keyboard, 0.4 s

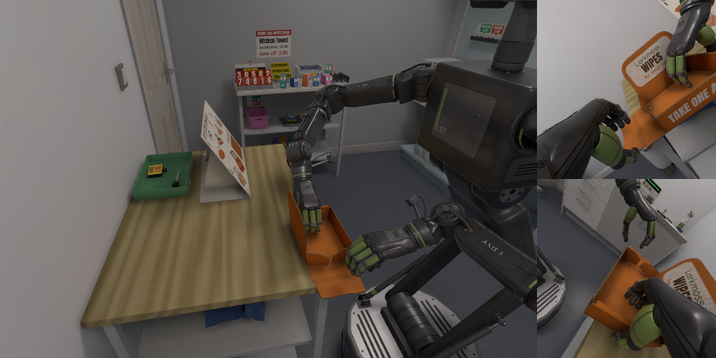R 119 598 716, 1 100 -2, 16 -2 -99, 59, tips 15 10 124, 21 88 125, 5 81 124, -12 79 121, -28 81 109. L 217 565 513, -39 92 -2, 92 39 9, 44, tips 15 -17 125, 21 -77 126, 4 -76 125, -13 -77 122, -28 -79 109. Base. Camera 1433, -1 52 85, 100 2 0

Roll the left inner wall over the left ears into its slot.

R> x15 thumb 0 2 0 index 0 -1 -1 L> d57 f40 s12 k1 e4 j17
